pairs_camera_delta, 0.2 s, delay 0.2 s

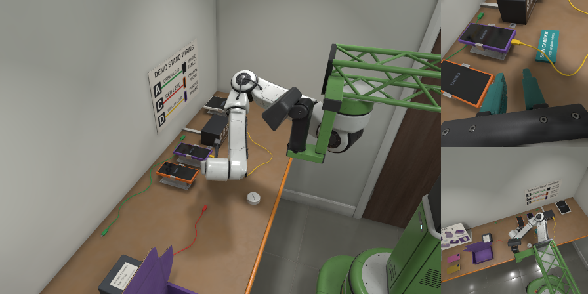R -32 72 1216, -8 0 100, 99 -7 8, 28. Base. Camera 1740, -1 -79 -61

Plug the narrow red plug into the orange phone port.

position x=-33 y=+60 z=-76 rotation rx=-0.6 ry=+12.1 rz=+9.0 | base forward=+0 left=+0 turn_left=+0.0
